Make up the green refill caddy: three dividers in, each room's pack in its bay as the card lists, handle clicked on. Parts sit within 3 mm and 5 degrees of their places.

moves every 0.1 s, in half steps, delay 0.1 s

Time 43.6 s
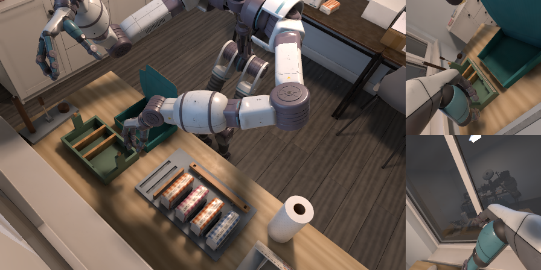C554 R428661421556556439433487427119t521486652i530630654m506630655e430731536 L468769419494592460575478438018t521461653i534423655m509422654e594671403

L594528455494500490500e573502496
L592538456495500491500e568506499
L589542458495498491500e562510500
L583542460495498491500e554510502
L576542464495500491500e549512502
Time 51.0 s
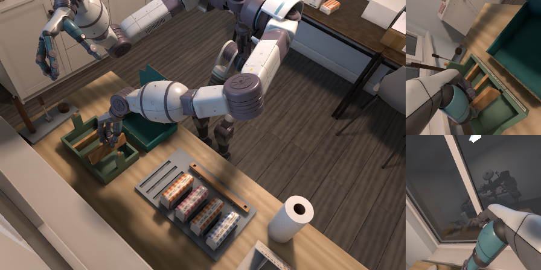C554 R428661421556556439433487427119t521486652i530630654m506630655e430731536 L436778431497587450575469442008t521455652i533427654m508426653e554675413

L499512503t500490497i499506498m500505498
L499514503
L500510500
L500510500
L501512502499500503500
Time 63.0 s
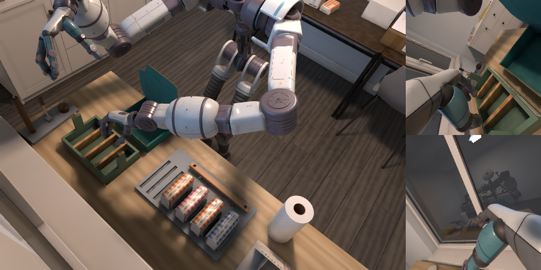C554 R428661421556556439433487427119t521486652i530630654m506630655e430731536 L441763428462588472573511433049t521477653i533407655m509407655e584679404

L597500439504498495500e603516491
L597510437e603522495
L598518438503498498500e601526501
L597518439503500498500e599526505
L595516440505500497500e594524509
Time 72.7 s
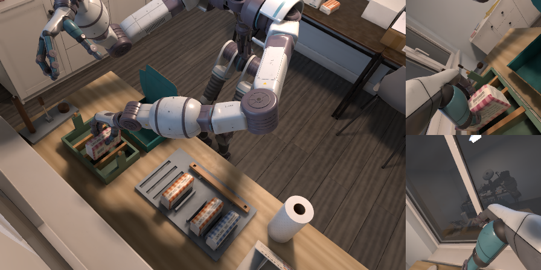C554 R428661421556556439433487427119t521486652i530630654m506630655e430731536 L429772432470593479578511439033t521470654i534416655m509418655e569685408

L499552498e493526504
L499552498e491526505
L498546501e496526505
L500534500499500503500e496520505
L501528502
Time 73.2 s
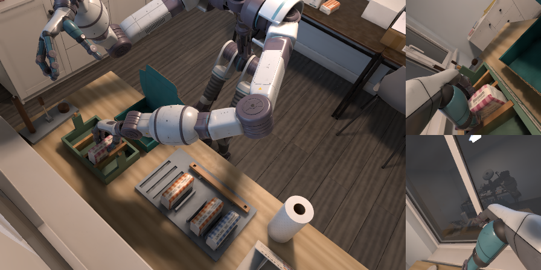C554 R428661421556556439433487427119t521486652i530630654m506630655e430731536 L429785432470593479578511439033t521470654i534416655m509418655e567693409

L502516499t500500499i500498500m500498500
L503506498t500506499i500492500m500491500
Lt500510500i500488500m500487500
L503502498t500510500i500490500m499489500
L503502498t501508500
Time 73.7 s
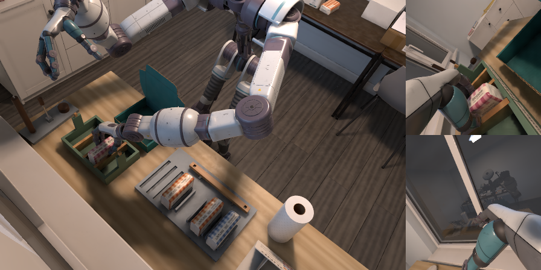C554 R428661421556556439433487427119t521486652i530630654m506630655e430731536 L429788432469593478578512439049t521476653i534407655m510407655e567695409

L504502495t501506500m500498500
Lt500501500
L500498500502500499500t500499500
L504498507504502495500
L509498511509502491500
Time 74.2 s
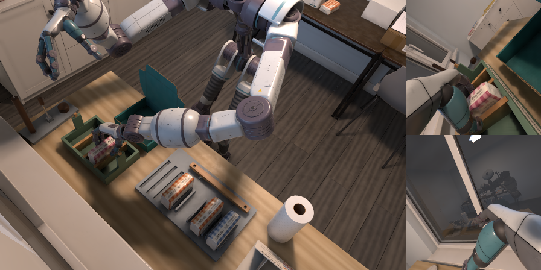C554 R428661421556556439433487427119t521486652i530630654m506630655e430731536 L430788432470593479578512439058t521481653i534404655m509403655e568695409

L512498514511502487500
L512498514513504486500e497508502
L511496515513504486500
L511496515514504488500
L511498515514502488500
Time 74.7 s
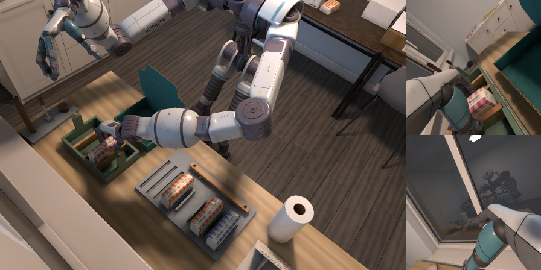C554 R428661421556556439433487427119t521486652i530630654m506630655e430731536 L434788436480597490577510437057t521481653i534403655m509403655e567697409

L511498512512502489500
L507498508507502492500
hold
hold
hold
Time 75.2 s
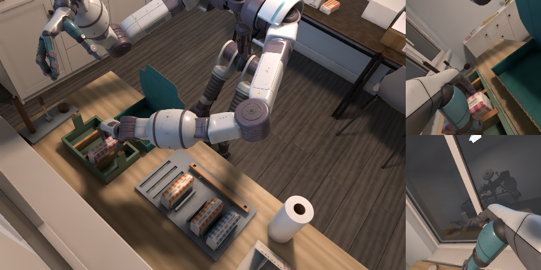C554 R428661421556556439433487427119t521486652i530630654m506630655e430731536 L435787438486599497577509437057t521481653i534403655m509403655e567700410

hold
L503500498
L507498496497502499500t500498500i500502500m500502500
L507498496t500495500i500506500m500506500
Lt500491500i500509500m500509500
Lt500489500i500511500m500511500
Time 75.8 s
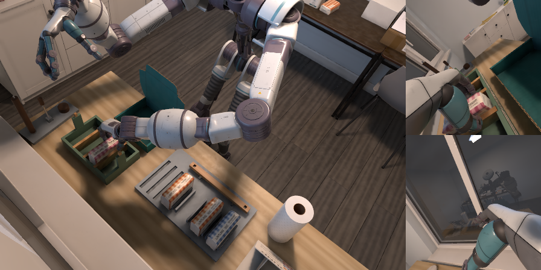C554 R428661421556556439433487427119t521486652i530630654m506630655e430731536 L437787438486599496577508436051t522478653i534407655m509407655e567699410

Lt500489500i500511500m500511500
Lt500489500i500512500m500512500
Lt500488499i500513499m500513499
Lt500501499i500509499m500504499
Lt501488497i499509498m499508497
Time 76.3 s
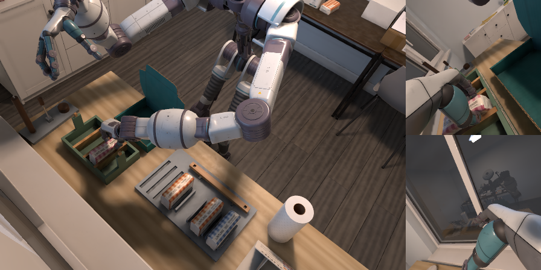C554 R428661421556556439433487427119t521486652i530630654m506630655e430731536 L436787438486599496577508436028t521468654i534420656m510420656e567699410

Lt502478494i498512496m499512495
L501498497t503468491i497516494m499516493
L500486500501500506500t502473492i498514495m499514494
L498472501500500512500t502478493
L501454502499502514500e525482488
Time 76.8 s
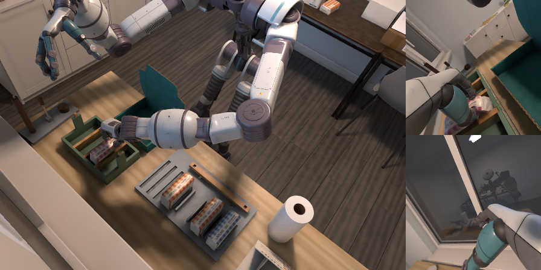C554 R428661421556556439433487427119t521486652i530630654m506630655e430731536 L436785438483598496576511436010t521457652i533428653m509426653e570699409

L499438503497502515500t503481493i498510497
L503434501499500514500t502481493m499511496
L504440500500500512500
L516454489500500509500t502481494i498511497
L529468477499500507500m499511495e544490489
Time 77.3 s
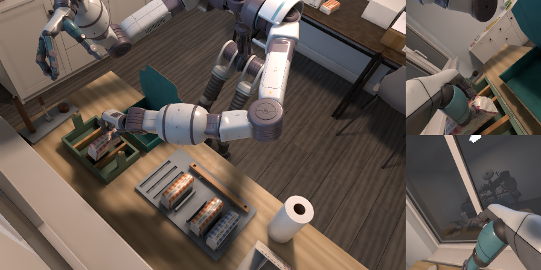C554 R428661421556556439433487427119t521486652i530630654m506630655e430731536 L436770438472596494574518435008t522456651i533429654m509426654e576694406

L543484462500500504500t502481493i499511496m499512495e556498489
L551490456t502480493i499512496e559504490
L548508459e552514494
L538520470t502481494e539518496
L520536482t502482494e519522501
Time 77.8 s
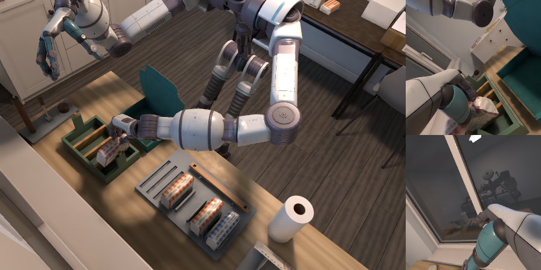C554 R428661421556556439433487427119t521486652i530630654m506630655e430731536 L448769428469595494574520435006t522455651i534430654m509427654e589694404

L508550493t502483495i498510497m499511496e504528503
L502560499t502485495i498509497m499510496e494534506
L500562500t501486496i498508497m499510496e495534507
L500554500t501489497i499507498m499509497e495530507
L500542500t501491498i499505498m499508497e496524505
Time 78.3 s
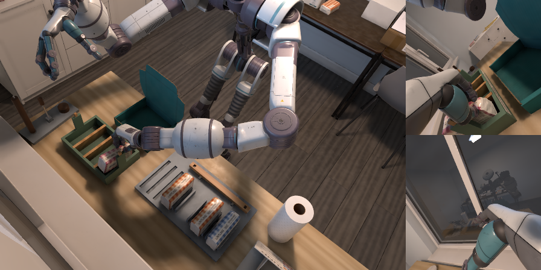C554 R428661421556556439433487427119t521486652i530630654m506630655e430731536 L449782427470595495574520435007t521456652i533431654m510427655e590702405

L500528500t501492498i500504499m499507497e497516504
L500516500t501493498e499508503
L501506497t500499499i500497500m500500498e498496501
L503504498498500497500t499511500i500485500m500488499e495490498
L501500497495500496500t499518500i500479500m500481499
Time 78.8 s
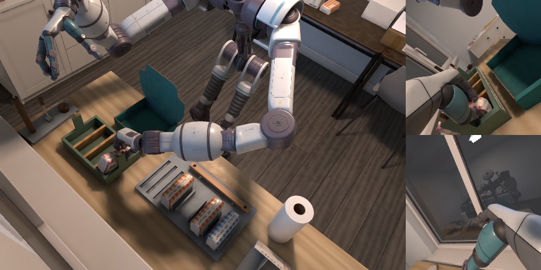C554 R428661421556556439433487427119t521486652i530630654m506630655e430731536 L450787427470595494574520435014t522460653i534428655m510424655e589706406

L501502497495500496500t500518500i500479499m499482499
L499500498495500496500m499486499
L500496500497500495500t500505500i500495500m500495500
L501496502497500495500t500501500m500500501
L502498499495500496500
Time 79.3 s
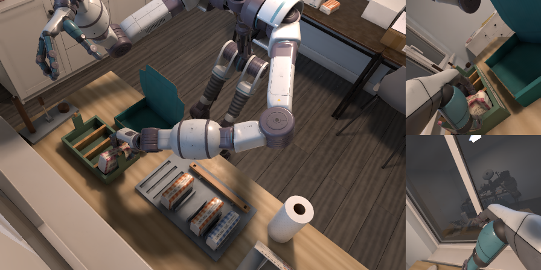C554 R428661421556556439433487427119t521486652i530630654m506630655e430731536 L450787426474596491575514435054t521479653i534405654m509404654e587701405

L499498498495500496500i500501500m500502500
L500498500495500496500
L502498499497500495500
L502498499497500495500
hold
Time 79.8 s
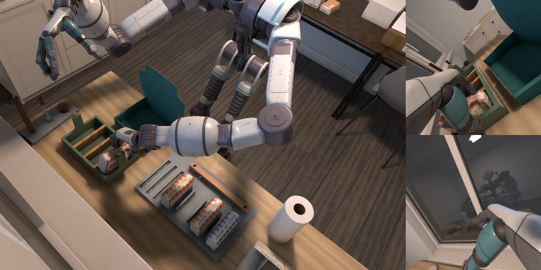C554 R428661421556556439433487427119t521486652i530630654m506630655e430731536 L450787426478597488575509434053t521479653i534406655m509405654e585698405

L501496502
L503478501
L504458503
L505450504e510464494
L503454505
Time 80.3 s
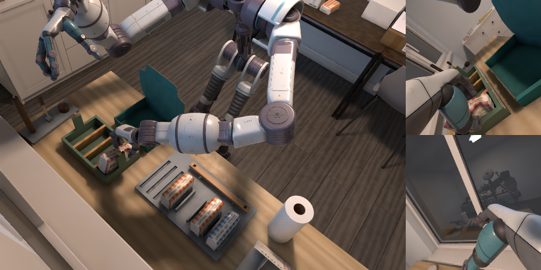C554 R428661421556556439433487427119t521486652i530630654m506630655e430731536 L451781426478597487575508434053t521479653i534406655m509405654e586695405

L500470504500500500500
hold
hold
hold
hold
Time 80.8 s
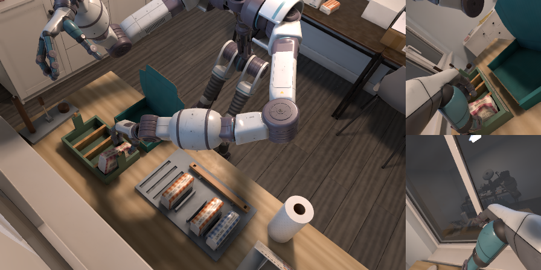C554 R428661421556556439433487427119t521486652i530630654m506630655e430731536 L451776427478597487575508434053t521479653i534406655m509405654e587691404

hold
L502498499t500501500i500499500m500499500
L511486491
L524474482498498501500
L548466467497498502500i500499500
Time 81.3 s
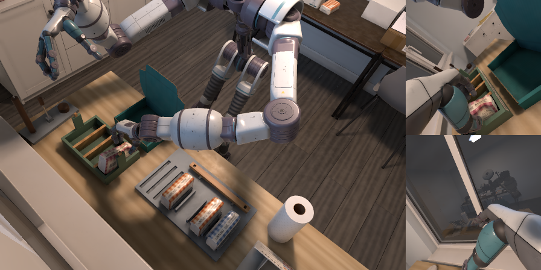C554 R428661421556556439433487427119t521486652i530630654m506630655e430731536 L452774426478597487575508434054t521479653i534405655m509405654e588690404

L569468455497498504500e577480491
L584476446497498504500e593486494
L590488443497498504500e598496498
L589498441497498504500e599506505
L589502441497498504500e596510508
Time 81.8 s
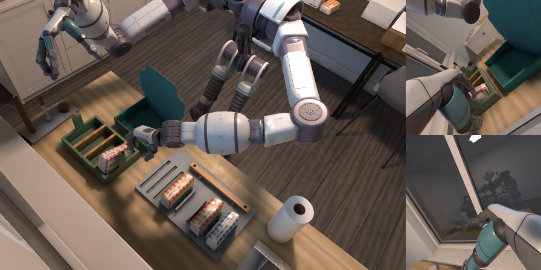C554 R428661421556556439433487427119t521486652i530630654m506630655e430731536 L472768414475595483576508436055t521479653i534404654m509404654e608687402

L589502441497498504500e594508512
L592506444499498503500e588510515
L591506442497498504500e589512519
L590508440497498504500e585508521
L585510443e576508522
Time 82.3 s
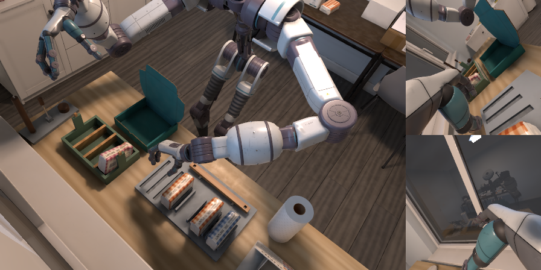C554 R428661421556556439433487427119t521486652i530630654m506630655e430731536 L496769399472594480577510437055t521479653i534404654m509404654e633689406

L579510449499500503500e567508522
L562508459499500503500e552506519
L543508471e535500513
L522504486498500501500
hold
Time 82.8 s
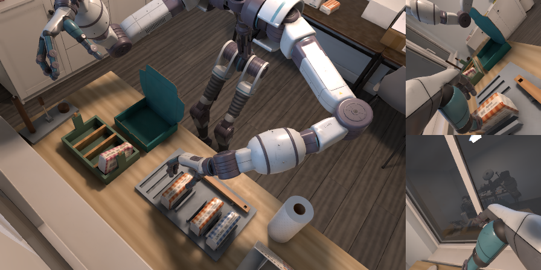C554 R428661421556556439433487427119t521486652i530630654m506630655e430731536 L512771388470593479577511437055t521479653i534404654m509404654e648691411

hold
hold
hold
hold
L500520500
L499540498502498499500
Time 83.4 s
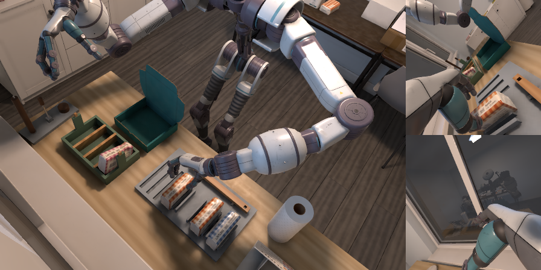C554 R428661421556556439433487427119t521486652i530630654m506630655e430731536 L512771388470593478577511437055t521479653i534404654m509404654e649691412

L496552497
L492550493
L490546494
L491540496e481514495
L495522498
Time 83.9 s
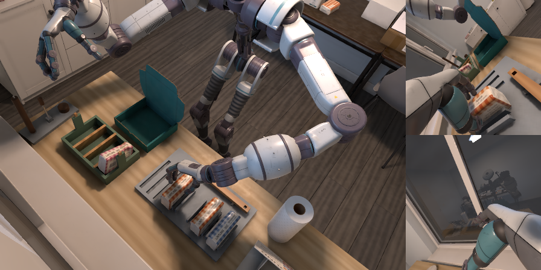C554 R428661421556556439433487427119t521486652i530630654m506630655e430731536 L511783387470593479577511438055t521479653i534404654m509404654e645696411

hold
hold
L500500500t500499500i500502500m500502500
Lt500495500i500505500m500505500
Lt500492500i500508500m500508500
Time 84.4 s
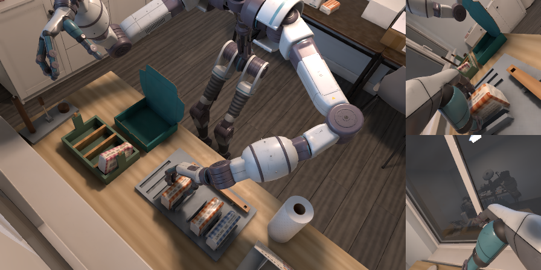C554 R428661421556556439433487427119t521486652i530630654m506630655e430731536 L510786387470593479578511438054t521479653i534405654m509405654e644697410

Lt500490500i500506500m500505500
Lt500497500i500505500m500505500
Lt500497500i500505500m500505500
Lt500496500
hold
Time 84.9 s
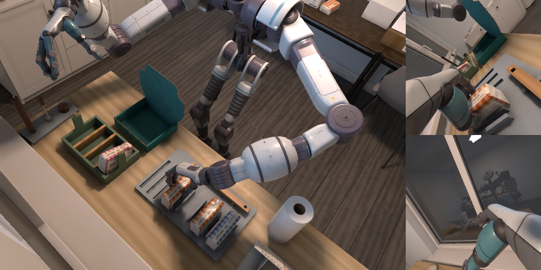C554 R428661421556556439433487427119t521486652i530630654m506630655e430731536 L510786387470593479578511438041t521473653i534412655m509412655e644697410

Lt500498500
Lt500494499i500504499m500504499
Lt501490498i499506499m500506498
Lt501489498i499507499
L500498500m500505499
L500484500i500505499
L498468501
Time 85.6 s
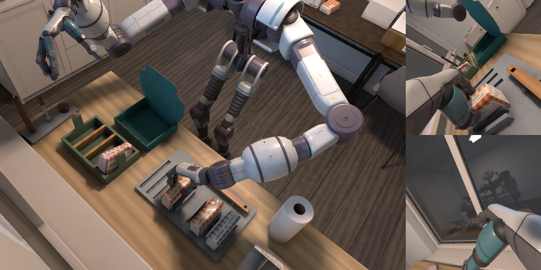C554 R428661421556556439433487427119t521486652i530630654m506630655e430731536 L510786387470593479578511438030t522468653i533417655m509418654e644697410

L497452502500498500500t500495499
L496448505t500497500i500502500
L497452502500498500500t500498500m500502500e507478501
L497462502m500501500e504480500
L498480501
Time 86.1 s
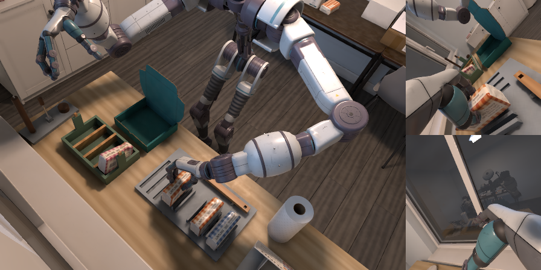C554 R428661421556556439433487427119t521486652i530630654m506630655e430731536 L510775387470593478578511439031t522469653i534417655m509418654e646693411

L499494503t500497500
L500500500
hold
Lt500497499
Lm500502500
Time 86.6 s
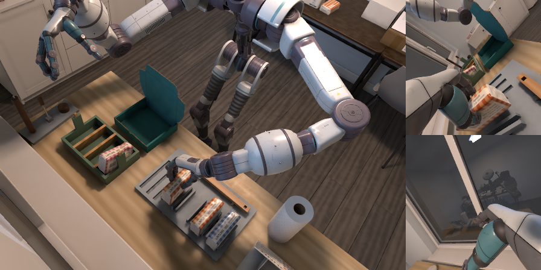C554 R428661421556556439433487427119t521486652i530630654m506630655e430731536 L509772387470593479578511439032t522470654i534417655m509418655e646691411

hold
hold
hold
hold
L485486511
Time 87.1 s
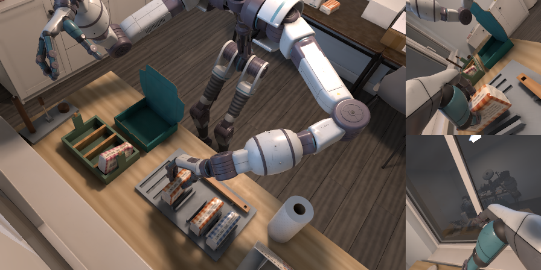C554 R428661421556556439433487427119t521486652i530630654m506630655e430731536 L509772387470593479578511439032t522470653i534418655m509419655e646691411

L468470520
L447450532
L434440541e456472483
L425432546e446468482
L423430547e445466483
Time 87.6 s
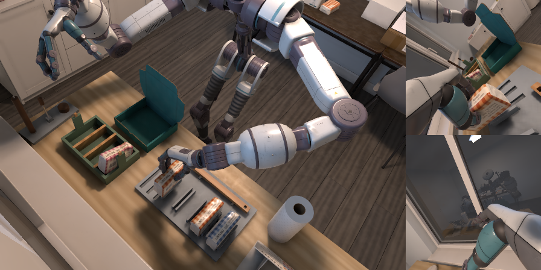C554 R428661421556556439433487427119t521486652i530630654m506630655e430731536 L500764393470593479578511439032t522470653i534418655m509419655e640688408

L423432547e438466484
L422438548e432468485
L416444551e426470486
L409456555e418472488
L406474557e410476491
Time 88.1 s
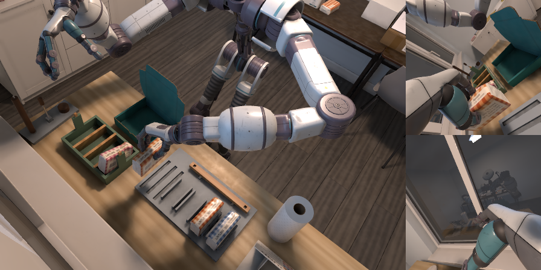C554 R428661421556556439433487427119t521486652i530630654m506630655e430731536 L476746407470593479578511439032t522470653i534418655m509419655e619678403

L404482558e403478494
L405498560e402486497
L405508560e402492502
L406522557e398498506
L408528556e397502512
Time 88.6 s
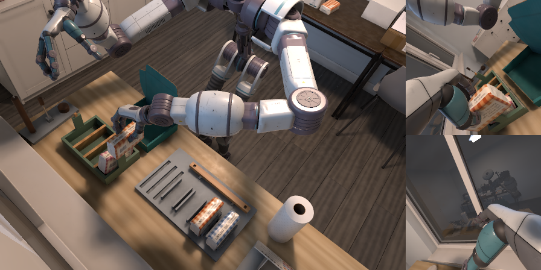C554 R428661421556556439433487427119t521486652i530630654m506630655e430731536 L454744420471593479578511439032t522470653i534418655m509419655e598675402

L411540554e403510515
L413548553499500503500e403516520
L415554552e405522523
L416556551e405526528
L422558548e411530529
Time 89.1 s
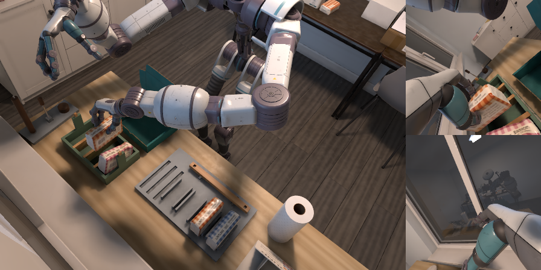C554 R428661421556556439433487427119t521486652i530630654m506630655e430731536 L428756436470593480578511438032t522470653i534418655m509419655e567679408

L430558543e423532529
L456556527e450532521
L481548511
L499530498
hold
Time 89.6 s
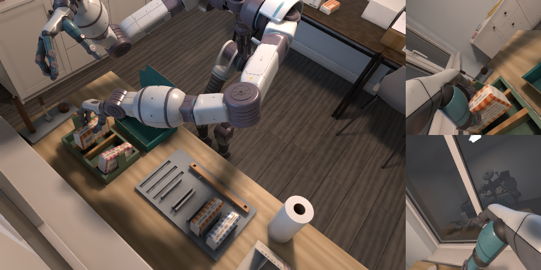C554 R428661421556556439433487427119t521486652i530630654m506630655e430731536 L415769443470593480578511438032t522470653i534418655m509419655e555685413

L502500499
hold
hold
hold
hold
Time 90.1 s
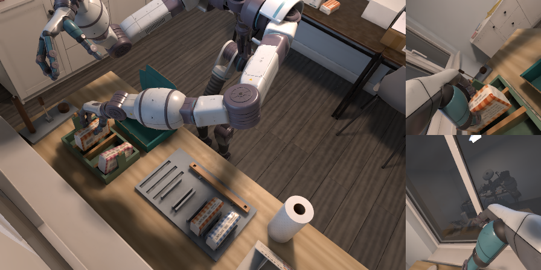C554 R428661421556556439433487427119t521486652i530630654m506630655e430731536 L415770443470593479578512438031t522470653i534418655m509419655e555686413

hold
hold
L503516501
L504532503
L504548503
